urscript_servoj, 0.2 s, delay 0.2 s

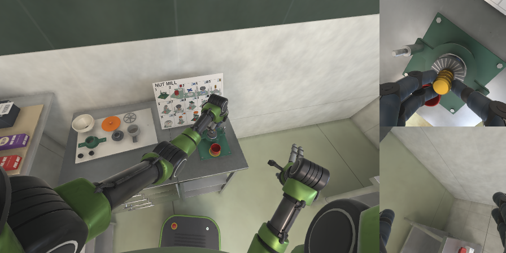R joints 29 -21 141 0 -108 0, 388 -392 246, 69 -38 -62, 55 -30 78, 126, tips 0 -75 146, 12 74 147, -12 74 147. L joints -31 38 52 7 -64 164, 612 -97 120, -17 17 -97, 69 -68 -24, 14, tips 0 18 145, 12 -15 146, -12 -12 147. Torso joints 825. Base. Camera 103 3 918, 54 4 -84, 7 -100 0
servoj([0.5108, -0.3593, 2.4550, 0.0012, -1.8931, -0.0083]) # right
rq_move(0) # right
set_thumb([0.000, -0.075, 0.146]) # right
set_index([0.012, 0.074, 0.147]) # right
set_middle([-0.012, 0.074, 0.147]) # right
servoj([-0.5338, 0.6604, 0.9051, 0.1189, -1.1193, 2.8646]) # left
rq_move(226) # left
set_thumb([0.000, 0.018, 0.145]) # left
set_index([0.012, -0.015, 0.146]) # left
set_middle([-0.012, -0.012, 0.147]) # left
set_torso([0.825])
set_base([0.000, 0.000, 0.0000])

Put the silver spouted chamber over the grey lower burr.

servoj([0.5117, -0.3602, 2.4557, 0.0016, -1.8927, -0.0090]) # right
servoj([-0.5244, 0.6802, 0.8723, 0.3583, -1.2649, 2.2075]) # left
rq_move(255) # left
set_thumb([0.000, 0.002, 0.138]) # left
set_index([0.012, -0.002, 0.141]) # left
set_middle([-0.012, 0.000, 0.141]) # left
set_base([0.000, 0.000, -0.0002])
